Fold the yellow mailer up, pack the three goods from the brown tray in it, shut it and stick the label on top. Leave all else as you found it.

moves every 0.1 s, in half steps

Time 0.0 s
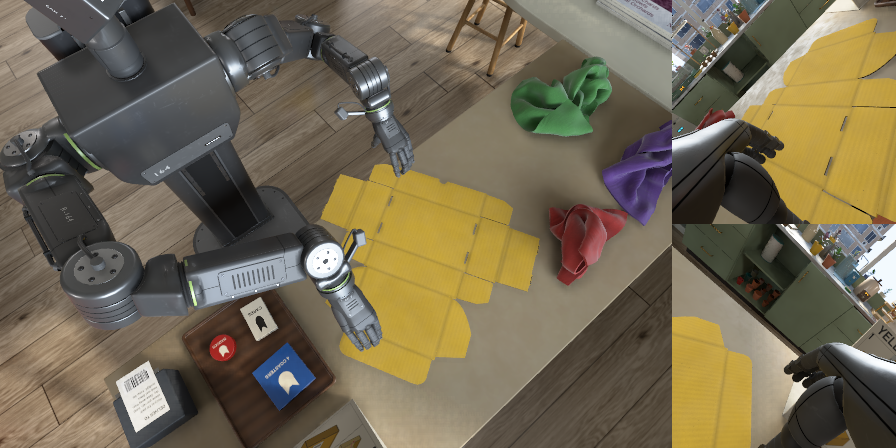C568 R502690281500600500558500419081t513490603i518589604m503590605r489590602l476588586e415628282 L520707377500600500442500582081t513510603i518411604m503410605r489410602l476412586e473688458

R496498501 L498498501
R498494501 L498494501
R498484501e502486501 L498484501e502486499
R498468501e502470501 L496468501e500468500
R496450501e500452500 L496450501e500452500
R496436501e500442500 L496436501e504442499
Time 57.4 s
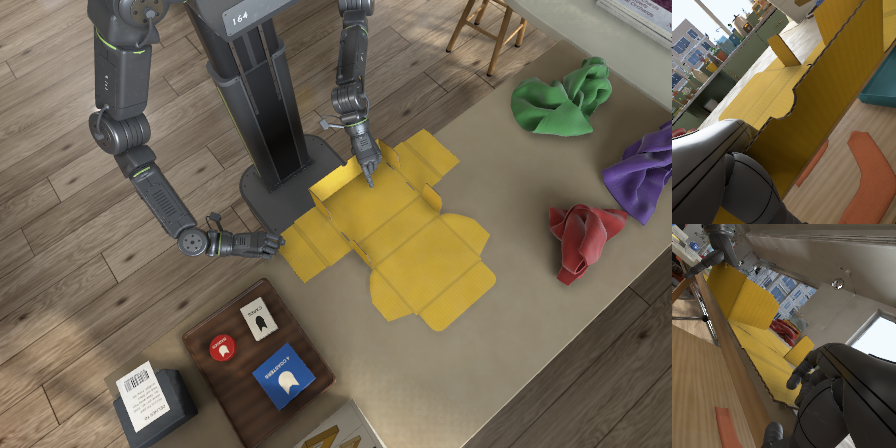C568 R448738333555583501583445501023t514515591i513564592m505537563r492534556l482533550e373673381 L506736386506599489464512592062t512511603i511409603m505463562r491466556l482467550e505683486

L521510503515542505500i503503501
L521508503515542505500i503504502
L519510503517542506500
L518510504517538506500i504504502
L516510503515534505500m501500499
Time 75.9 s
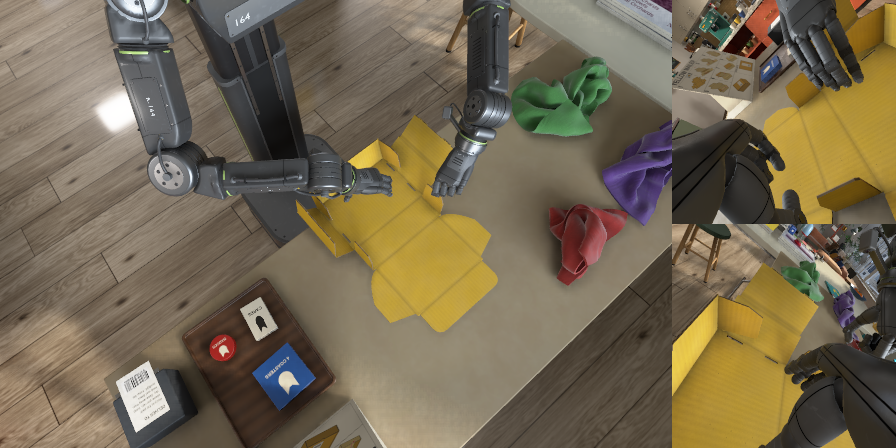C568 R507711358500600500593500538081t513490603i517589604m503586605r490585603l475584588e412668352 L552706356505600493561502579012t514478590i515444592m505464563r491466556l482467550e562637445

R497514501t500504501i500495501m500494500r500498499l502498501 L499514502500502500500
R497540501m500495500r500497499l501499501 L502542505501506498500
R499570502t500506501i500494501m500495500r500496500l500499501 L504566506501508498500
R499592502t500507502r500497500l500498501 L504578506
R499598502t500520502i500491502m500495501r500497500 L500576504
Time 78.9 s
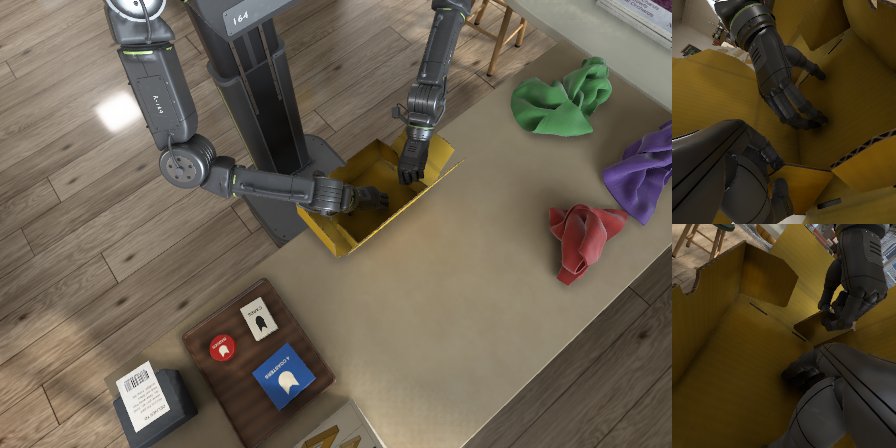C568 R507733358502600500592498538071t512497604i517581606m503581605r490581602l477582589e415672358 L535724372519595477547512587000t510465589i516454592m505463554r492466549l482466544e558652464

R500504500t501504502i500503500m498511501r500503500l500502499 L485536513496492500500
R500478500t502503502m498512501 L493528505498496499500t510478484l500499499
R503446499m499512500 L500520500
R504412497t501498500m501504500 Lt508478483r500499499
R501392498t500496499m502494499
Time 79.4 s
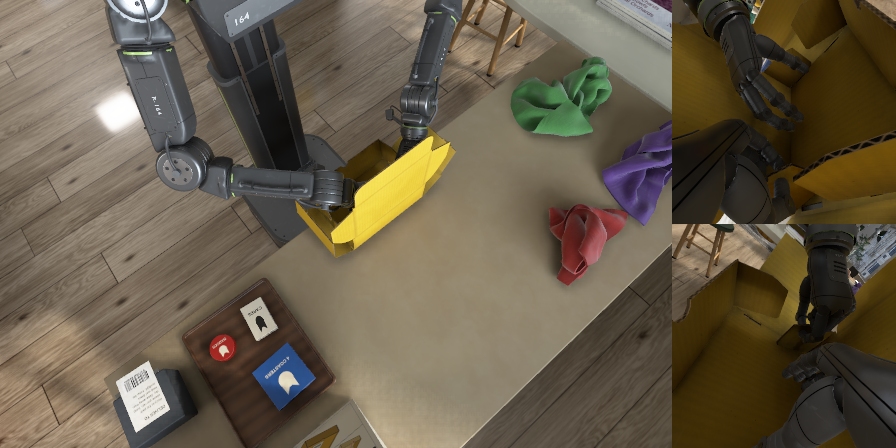C568 R507727358500600500592500538076t513499606i517584606m501592606r490584602l477584588e414671357 L533726373520595475545514588000t511465589i516454592m505462552r492465548l482466543e555657468

R499386502t499496499m502492499
R497388501
R498388499
R490402493m500499500
R476420486501500498500
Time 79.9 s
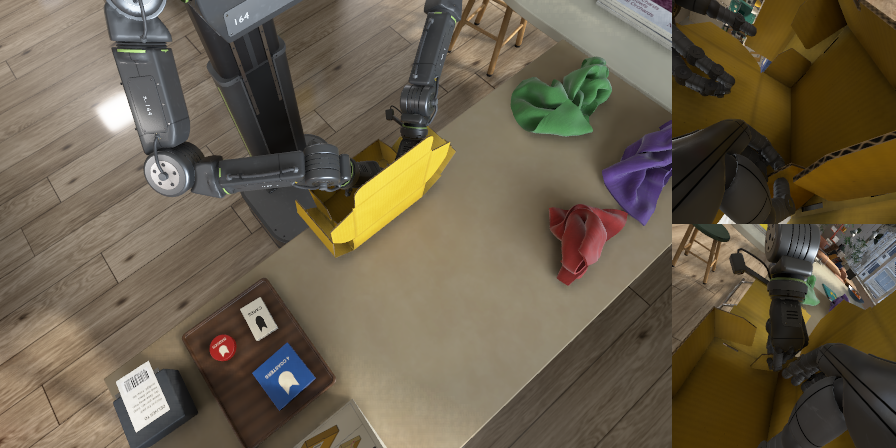C568 R506703358500600500592500538076t513496605i517584606m503584605r490584602l477584588e412666350 L533726373520595475545514588000t511465589i516454592m505462552r492465548l482465543e555657468

R450448471
R421468452503500495500
R398484439504502495500
R384490432505502494500
R379492430505502494500
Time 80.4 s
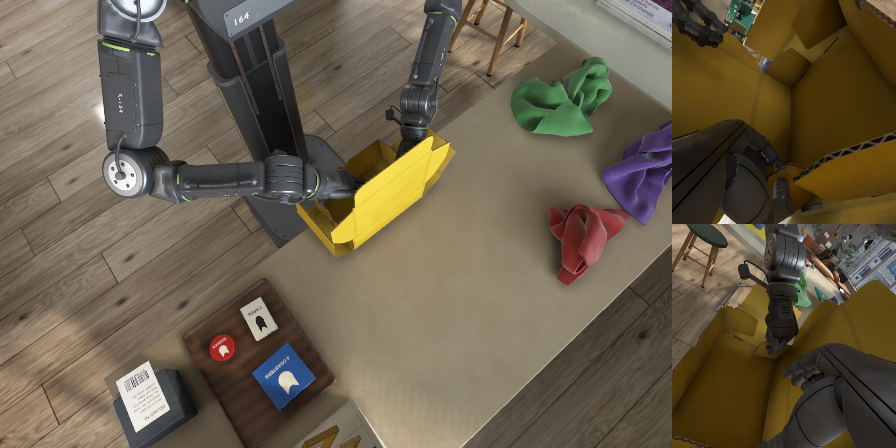C568 R489697348504600502593496537076t512495605i517584606m503584605r490584602l477584588e396661347 L533726373520595475545514588000t511465589i516454592m505462552r492465548l482465543e555657468

R377492429503502495500
R379492430503502495500
R379494430503502495500
R389494435503502495500
R407494444503502495500
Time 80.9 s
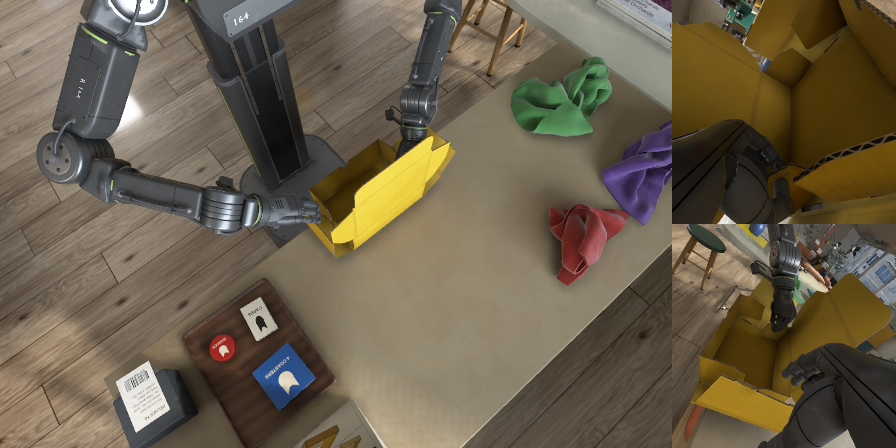C568 R465695334509600503593490536076t512495605i517584606m503584605r490584602l477584588e374649348 L533726373520595475545514588000t511465589i516454592m505462552r492465548l482465543e555657468

R437496460
R466498479
R487500491
hold
hold
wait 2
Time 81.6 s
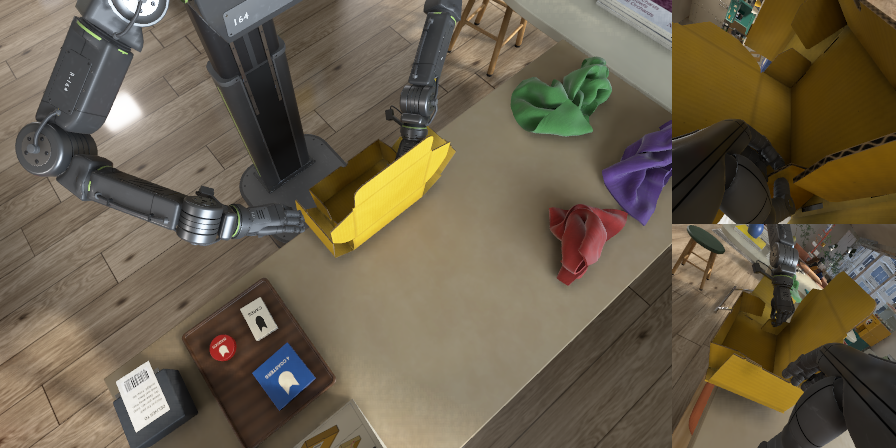C568 R459695330510599504593489535076t512495605i517584606m503584605r490584602l477584588e368644349 L533726373520595475545514588000t511465589i516454592m505462552r492465548l482465543e555657468

hold
hold
R504502502
hold
hold
R503500499
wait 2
R504532502500496500500t500502500i500498500m500497500r500497500l500501500
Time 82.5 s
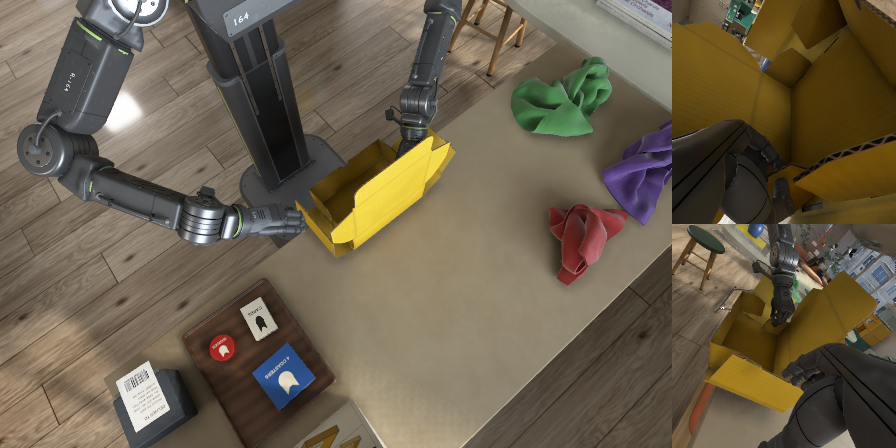C568 R459695330510599504593489535076t512495605i517584606m503584605r490584602l477584588e368645349 L533726373520595475545514588000t511465589i516454592m505462552r492465548l482465543e555657468

R510560503500492500500t500504501i500499500m500499500l500498501
R520576510499488502500t501518501i500492501m500495500
R531570515499484502500t500501500i500499500m500499500
R549548528498482504500t500511500i500494501m500496500
R561530539497478505500t500492499i500503499m500501500
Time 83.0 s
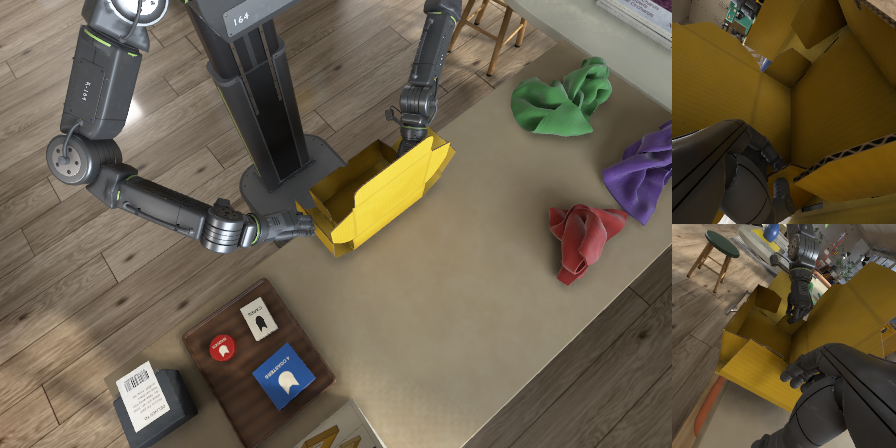C568 R464708333509600505589490544059t513506606i517577607m503579605r490581602l477580590e375653350 L533726373520595475545514588000t511465589i516454592m505462552r492465548l482465543e555657468

R567524541494476508500i500502499m500501500
R564528538493476510500t500492499
R555534533492478512500
R548536530493480510500
R542532527494482508500
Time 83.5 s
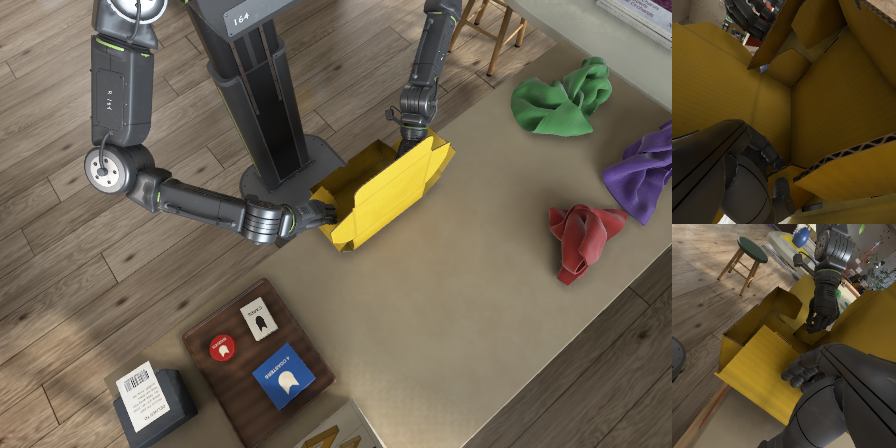C568 R476714340501600501582498558069t513498605i517580605m503581605r490581602l477581589e388659348 L533726373520595475545514588000t511465589i516454592m505462552r492465548l482465543e555657468

R541528526496486505500i501501500
R533526523
R524528519499496502500 Lt506482488i504519485r500499499
R513526511499498502500m500499501 Lt502494497i501507496r500499500
Ri500499500 Lt500501500i500499500r500501500
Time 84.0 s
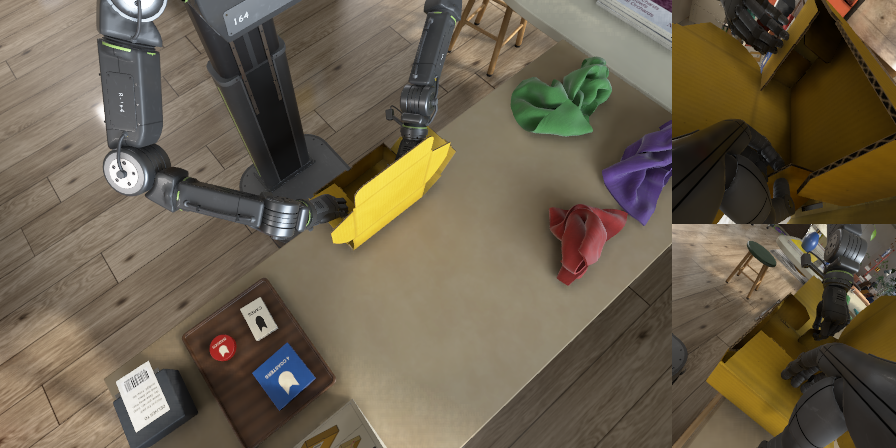C568 R481716344502600501578498562070t513498605i518581605m503581604r490581602l477581589e395662349 L533726373520595475545514588000t511465589i515454592m505462552r492464547l482465543e555657468

Rm500499502 Lt500502500r500501500
R500516500 Lt500502500i500497500m500500501
Lt501502500i500497500m500500501
Rm500500503 Lt501506501i499494500m500500502r500500501l500500501
Ri499500500 Lt503511501i499492500m500502507r500501503l501502502
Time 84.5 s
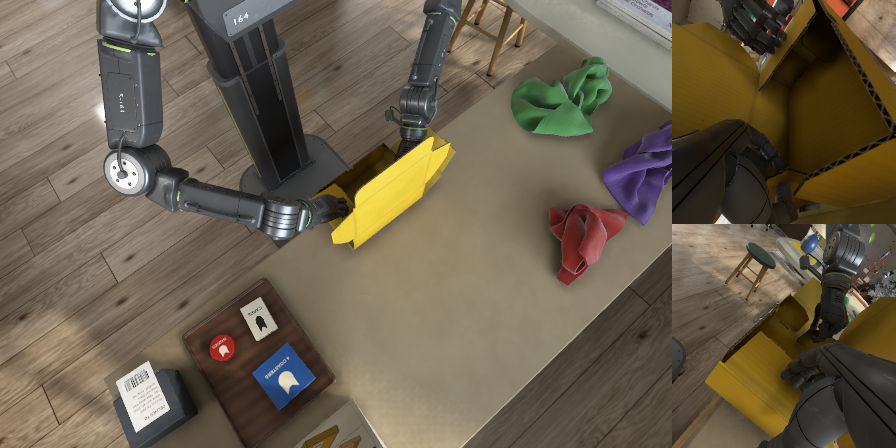C568 R482716344503600501578497562069t513498605i518580605m504580604r490581602l477581589e395663349 L533727373520595476545513588003t511471589i515449592m506461551r492465548l482466544e554657468

Lt503511502i499494500m500501508l500501504
Lt504509501m500501512r500501506l500501503
Rm499502503 Lt502501501
Lt500498500m499500510l500500501
L507506499t499497500m499499509l500500501
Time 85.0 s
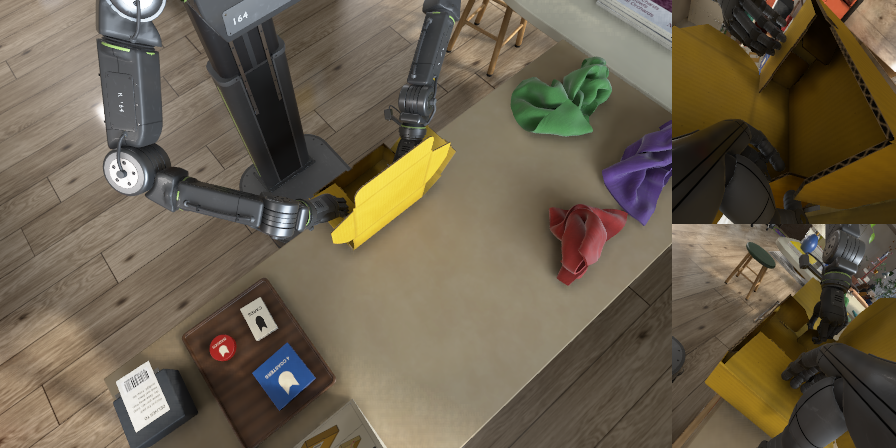C568 R482716344503600501578497562069t513498605i517580605m503580605r490581602l477581589e395663349 L532727373520595475545513588012t515479591i514444592m506464557r492466554l482467547e554657468

Rm500502503 L509486500502502501500m499499510r500500501l500500501
L509460500503504499500t500502500i500497500m499498511l500500501
Rm500502502 L510432498503508499500t499504500i499495500m499498512l501500502
Rm499503502 L504410500503510499500m500498508e539438501
L504390502503510499500t500502500m500501499e542428505
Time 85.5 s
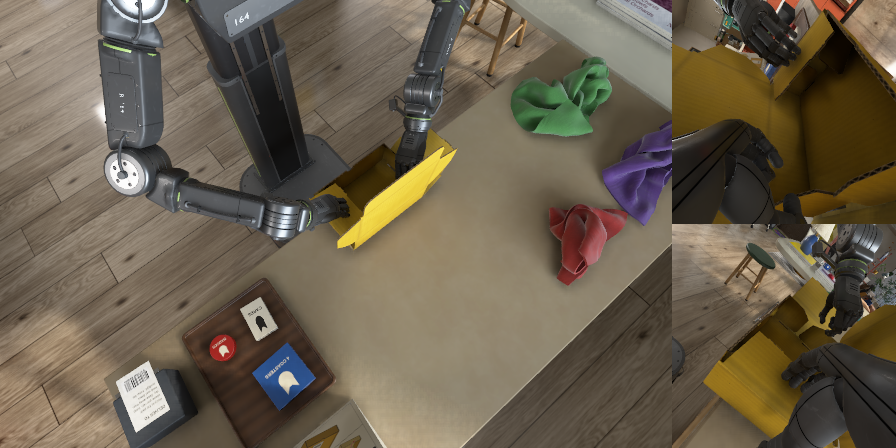C568 R482716344503600501578497562069t513498605i517580605m505580605r490581602l477581589e395663349 L534718373520595476548512587017t514481591i514439592m505462570r492467555l482467549e558651468

L504380506503510499500t500502500i500498499m500501496e542424509
Rm498504502 L511388514504510502500t499507500i499493499
L520406528503508504500t499512504i499488504m500501498
Rm498504502 L537436552505508512500t499512506i499489506m501500496
L555464578506506519500
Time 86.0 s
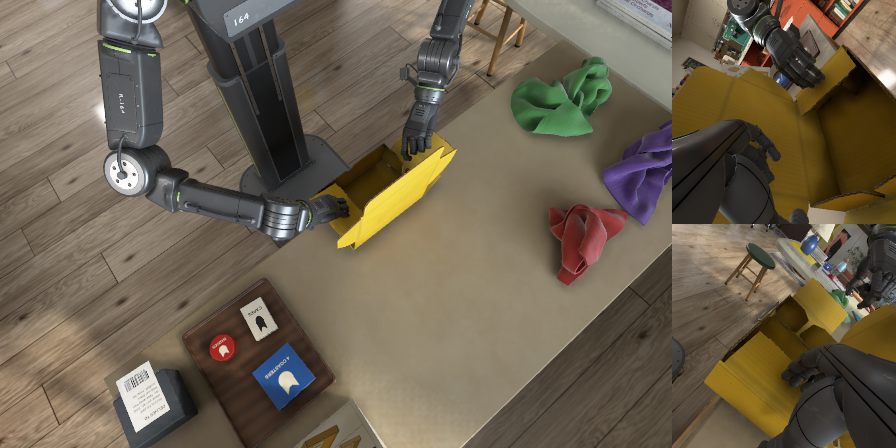C568 R482716344503600501578497562069t513498605i517580605m504580605r490581602l477581589e395663349 L536698377518596476554511584034t513492594i513428596m505464565r492467555l482467550e566637473

L572482599507506526500t500504502m500500497
Rm497504502 L582492609506504529500
L587496614507504530500
L588496612506504529500
L575496597505504527500
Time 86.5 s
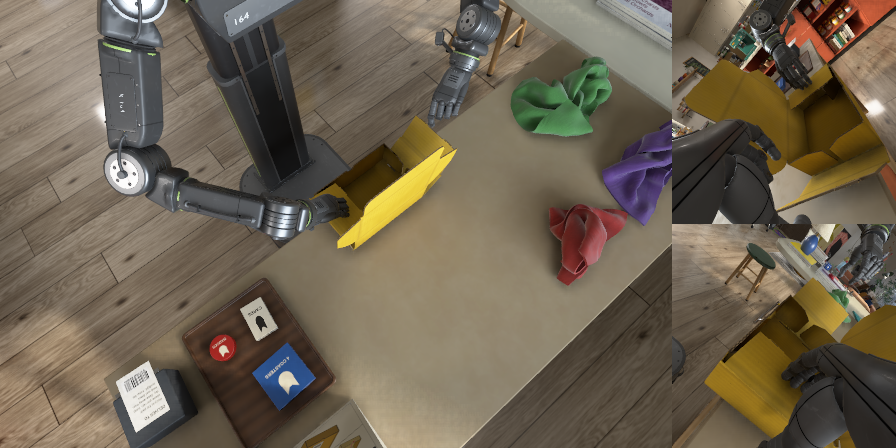C568 R482716344503600501578497562069t513498605i517580605m503580605r490581602l477581589e395663349 L553696400497598482554517582039t513496596i513426597m505464562r492467555l482467550e565625491

L560496578503504521500
L539498548502502514500
Rm498505502
hold
L502500501
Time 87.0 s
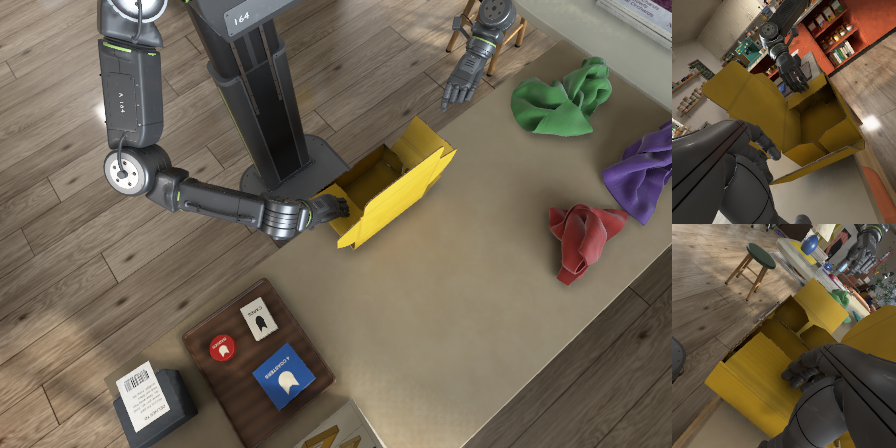C568 R482716344503600501578497562069t513498605i517580605m503580605r490581602l477581589e395663349 L559695408489598482554521582039t513496596i513426597m505464562r492467555l482467550e563623497

hold
hold
Rm497505502
Rm497506502
L502502496
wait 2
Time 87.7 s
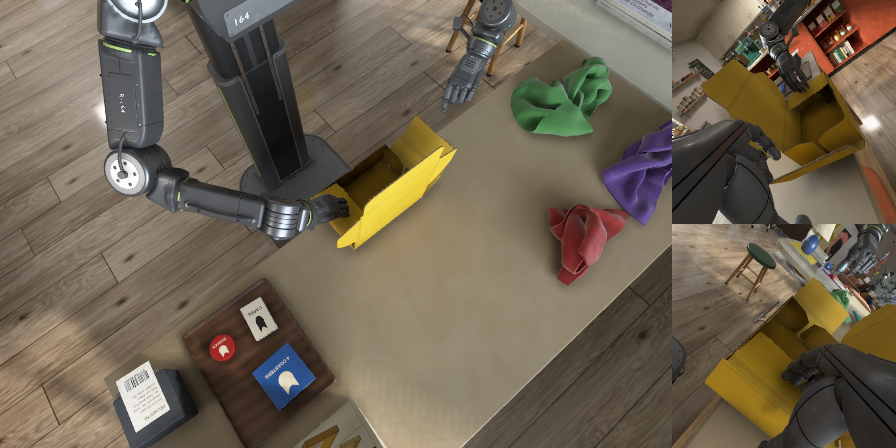C568 R482716344503600501578497562071t513498605i517580605m503584606r490581602l477581589e395663349 L559695408489598482554521582039t513496596i513426597m505464562r492467555l482467550e563623497

Rm498501501
hold
Rm498500501
Rm499499501
Rm499498501 Lt500500501i500499501m500500501
Lt500503504i501495504m500499510r500501504l500501501
Rm499497502 Lt501508507i503490507m499492527r499499521l501502512
Lt501512506i504489506m498468539r496477543l499492532
Ri501501500m499496502 Lt501510503i504492503m499450531r497448541l494465539
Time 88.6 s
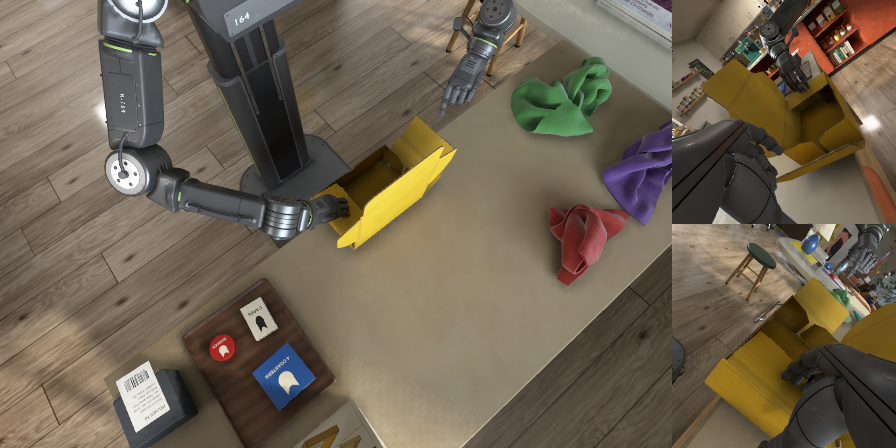C568 R482717344502600501578497562071t513498605i517580605m503584605r490581602l477581589e395663349 L559696408489598482554521582057t513504603i515414604m504455591r491465579l483469565e563623497

Rm499495502 Lt500505500m500462515r499449523l493446523
Lt499503499m500478501r501470504l493455504
Rm499494502 Lm500490499r501487498l499478495
Lr500493499l501492496
Rm499494503 Li500498499
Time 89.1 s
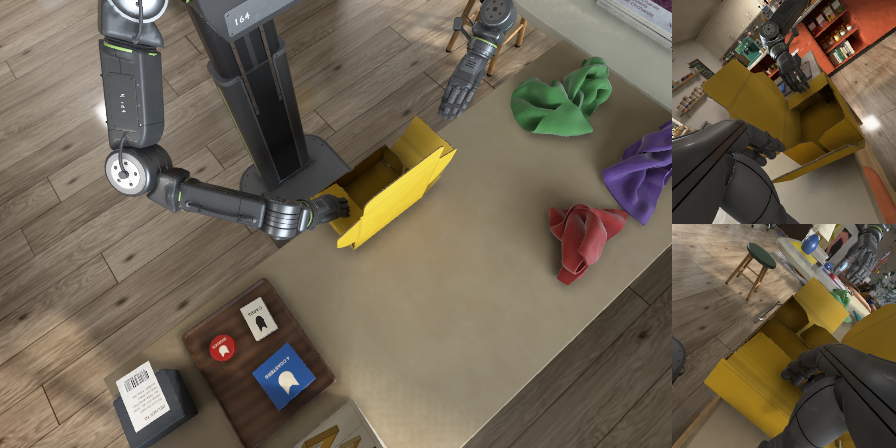C568 R482717344502600501578497562071t513498605i518581605m503583605r490581602l477581589e395663349 L559696408489598482554521582081t513510603i517413605m503412605r490414602l476415587e563623497

Rm499493503
hold
Rm499493502
Ri499500500m499493502
Rm499492502
hold
Lt500496501i500499500m500501500r500501500l500501500
Rm499492501 L499518497t500489502i500505500m500507500r500507500l500505503
Rm499491501 L499544497500502500500i500510500m500512500r500512500l500508504
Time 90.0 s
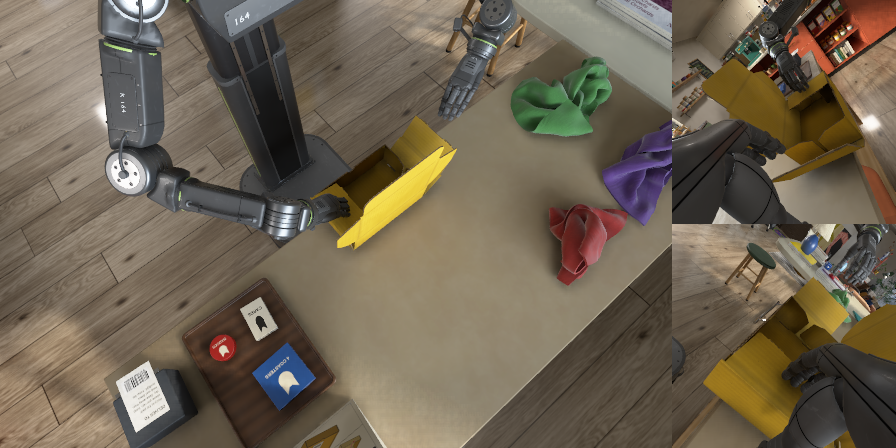C568 R482716344503600501578497562071t513498605i517581605m503582605r490581602l477581589e395663349 L559697408489598482554521582075t513504604i517418606m503415605r490415602l477415587e563623496

L500572496t500492501i500510500m500512500r500512500
L498584495t500495500i500503499m500505500r500505500l500507503
L488574488500502500500t500496500i500502500m500504500r500503500l500502501
Rm499491502 L475550479501504498500t500499500i501500500m500501500l500502501
L459522465501506498500t500490500i500506500m500504500e505518467
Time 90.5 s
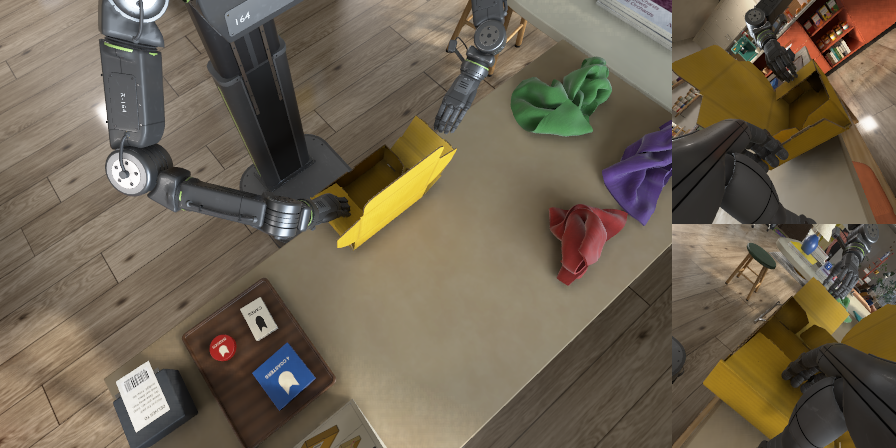C568 R483717344503600501578497562070t513498605i517581605m503582605r490581602l477581589e395663349 L557710406488598483555521581060t513497605i518425605m503424605r490424602l477423591e564631491

L445502453501510498500t500499500i500501500m500501500r500501500e508512461
L434490443500512500500i500499500e510506456
Rm499490502 L430488439501514498500
L427488435504516497500
L427490435504520495500m500499501
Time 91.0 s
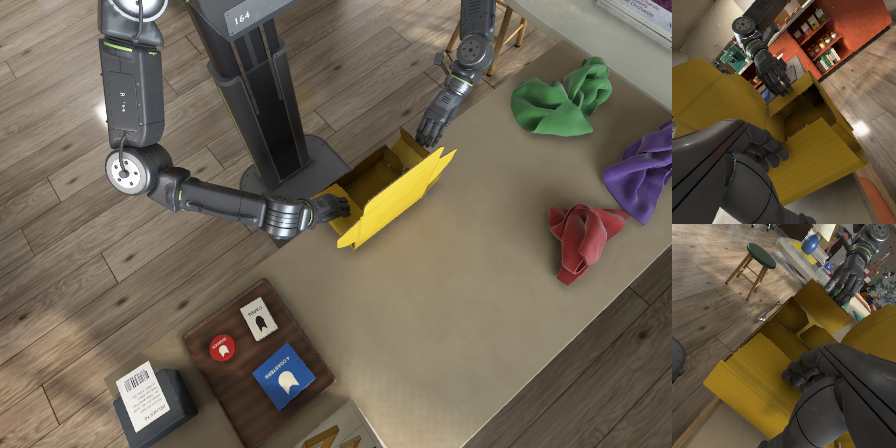C568 R482716344503600501578497562070t513498605i517581605m503582605r490581602l477581589e396663349 L545709395488598484562520576058t512496605i518426605m503425605r490425602l477423591e565633482

Rm500490501 L431496437503522499500
L436504440499524502500
L442514445495522506500
L449522449491522509500
Rm499489502 L458528457488518512500m500501499
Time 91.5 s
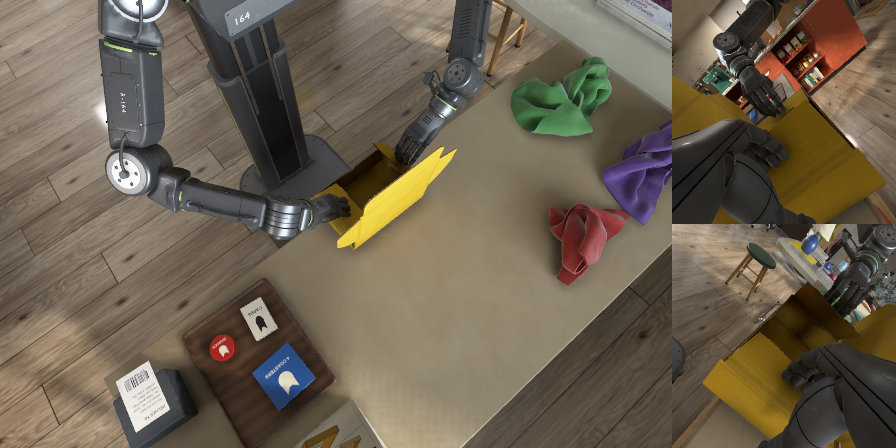C568 R483717344503600501578497562070t513498605i517581605m504581605r490581602l477581589e396663349 L533711384482597485573523565057t512496605i518427605m503425606r490425602l477423591e565639470

L467532464486514511500
L476532473485508508500
L485530481482502505500i500497500e482534491
L493526488485498495500
L496522489487494480500
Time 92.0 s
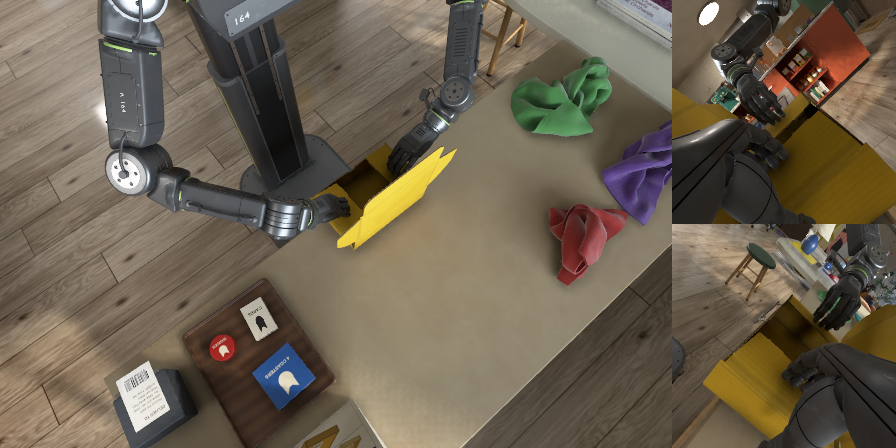C568 R482716344503600501578497562070t513498605i517581605m503582605r490581602l477581589e395663349 L529716379478594475574533558058t513496605i518425606m503426605r490425602l477423591e561647466

L496522489489492468500
L496522485488490461500m500501501r500501500l500501500
Rm500488501 L498528486487490458500t500499500r500503500l500503501
L502532487486492460500t501487500i500507500m500504500r500505500l500504500
L504536491484494465500t501474497i499514500m500507499l500504500
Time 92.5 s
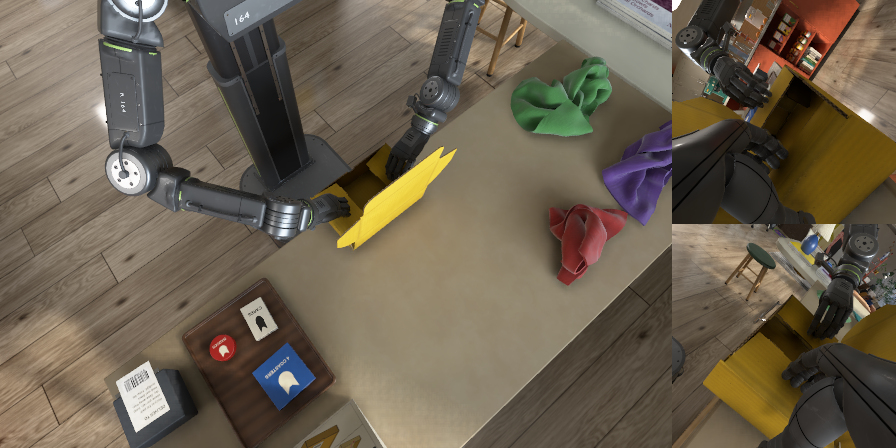C568 R482716344503600501578497562070t513498605i517581605m503581605r490581602l477581589e396663349 L530722377505594466577518561050t513489605i518426605m503428605r490429602l477427592e562644464

L508538493483494472500t502467493i499519499m500510499r500503500l500503500
L510536494485496477500t501480495i499512499m500505499e498502481
L509536495487498480500t504479494i500518497m500510499r500505500l500505500e490522497
Rm500494502 L505532494490498484500t504483495i500516497m500510499r500511500l500510500e480538513
Rm500496502 L507528495492498485500t503490498i500511498r500512500l500511500
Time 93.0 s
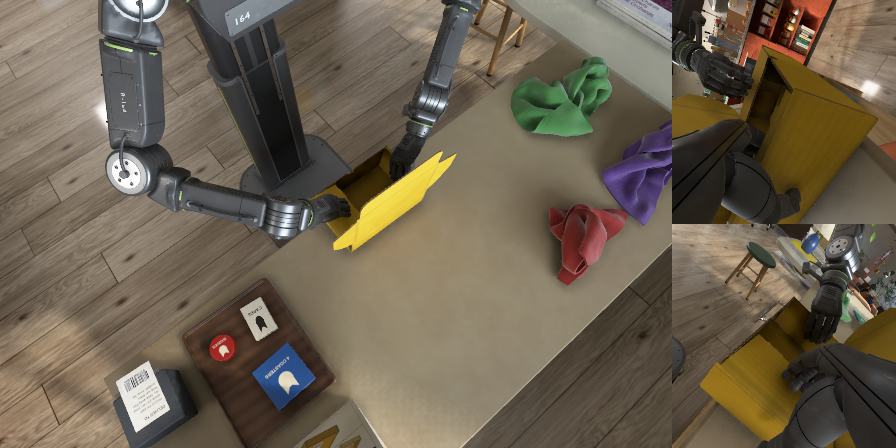C568 R483716344502600501578498562067t513498605i517581605m503575605r490581602l477581589e396663349 L533728376519588458578512561014t512470601i517445604m503443604r490438602l477436592e562645462

Rm500497502 L506522496495498487500t503494499i500504500r500510500l500509500
Rm500499502 L508518497t502498501i500499501m500501501
Rm500500503 L507512499i500501501m500502501r500505500l500505500
Rm500500503 L508508502500500500500t501499501
Rm500501503 L509504504499500502500t501491497i500506498m500504499r500503499
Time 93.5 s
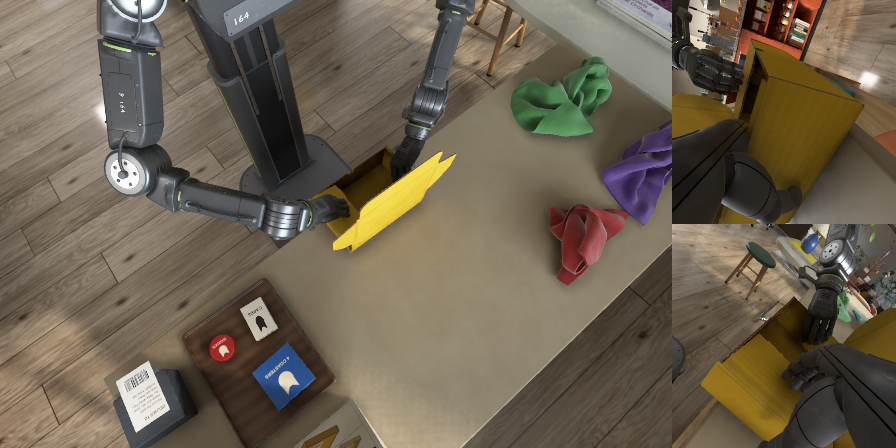C568 R482716344503600501578497562068t513498605i517581605m503577605r490581602l477581589e395662349 L534730375523587456579510561011t513470603i517446605m503445605r490446603l476445592e560649464

Rm500501502 L510502507498500504500t501490496i500506498r500503499
Rm500501502 L510500507497498505500t502482492i500509497m500506498r500504499l501502499
Rm500502502 Li500509497m500506498r500504499l501503499
Lt502483493i499510497m500508498r500505499
Rm500501502 L505500504496500503500t502485493l500503500
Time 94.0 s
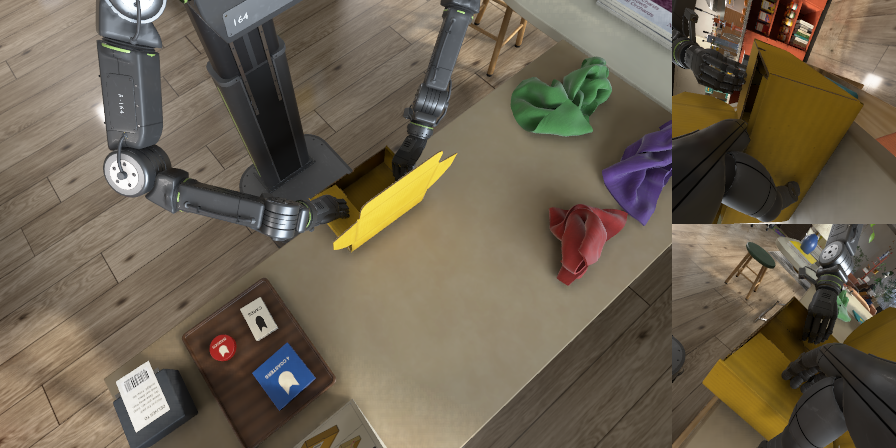C568 R482716343503600501578497562069t513498605i517581605m503580605r490581602l477581589e395662349 L535730376521587455578512561005t514466602i518449604m503448604r489446602l477445592e562645461

Rm500501502 Lt503478488i499513495m501510496r501506498
Lt504474485i500515494m501511495r501507497
Lt504473485i500516494m501512495l500504499
Rm500501502 Lt503474486i499515494r500506498
Lt503476487i498514494m500511495r500505498
Lt504470482i499517492m500513494r500506498l500504499
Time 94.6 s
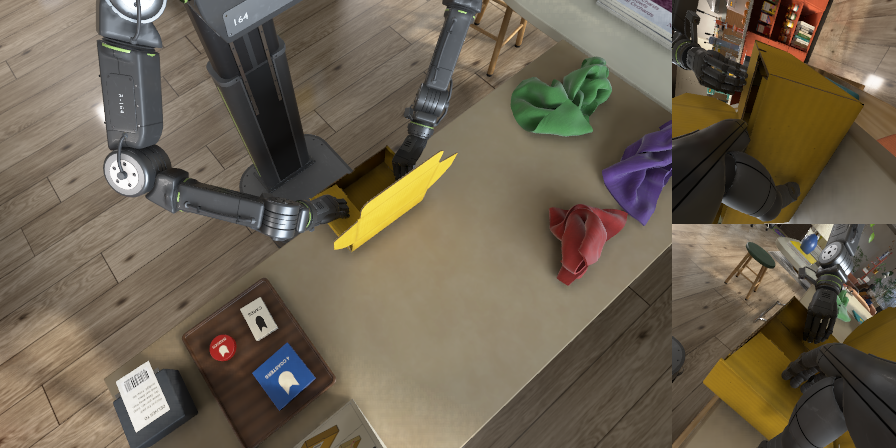C568 R482716343503600501578497562070t513498605i517581605m503581605r490581602l477581589e395662349 L535730376521587455578513561004t513466602i516450604m504449605r489447602l477445592e562644460

Lt505468479i500519491m500514493r501507498
Lt505467479i499520491m501515493
Li496519491
Lr500507497
hold
hold
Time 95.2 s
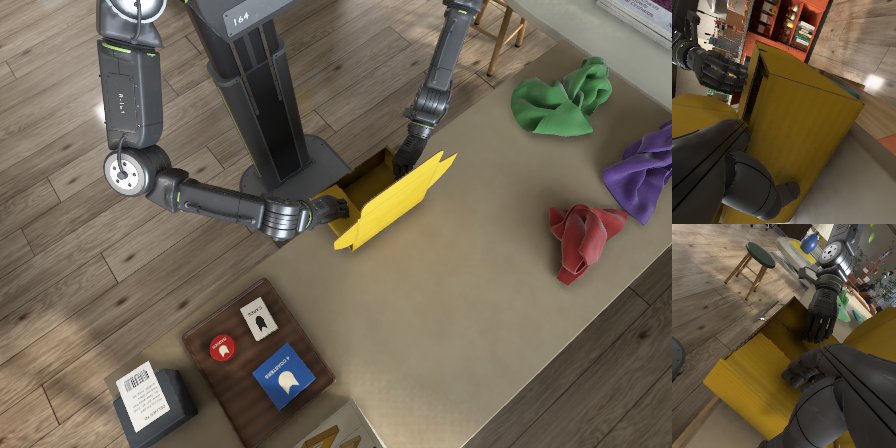C568 R482716343503600501578497562070t513498605i517581605m503581605r490581602l477581589e395662349 L535730376521587454578513561003t513466602i519451604m504449605r489448602l477446592e562644460

R496516503502500501500 Lm500515492
R495516502506502496500
R494518499508502493500
R494516499509502491500m500501501
R494516499510502489500 Lm497516491r501507497
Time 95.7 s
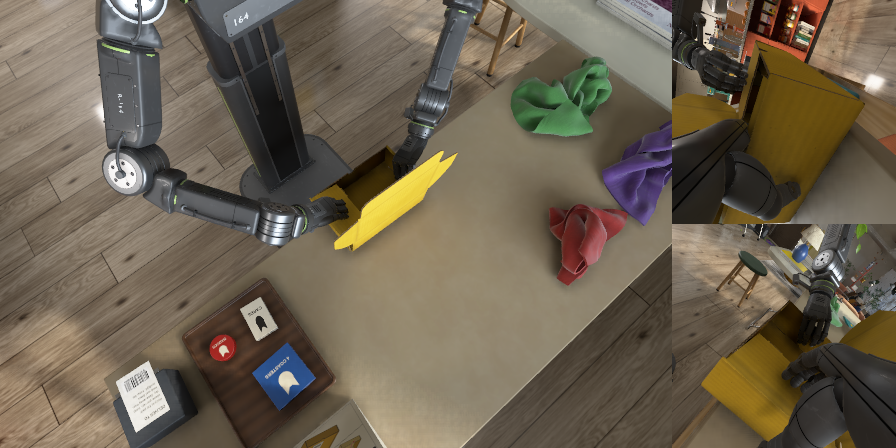C568 R482717343509599506578489561071t513498605i517581605m503582606r490581602l477581589e394663350 L535730376521586454578513561003t514466603i519451604m507450605r489448602l477446591e562644460

R494514499510502489500
R494512499511504487500
R495510497511504487500m500498501
R495508497511504487500m501497501
R496506498511502486500t500501500i500497500m500498500r500497500l500498501 Lm496517491
